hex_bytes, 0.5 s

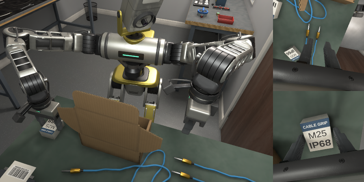R -307 598 441, 0 100 0, -96 0 27, 64. L 161 420 321, -5 100 2, 31 0 95, 26. Base. Camera 1495, 3 68 74, 100 -4 0

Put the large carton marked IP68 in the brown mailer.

7FB7FF89A8008008007B8800800800800800800C3F800800800
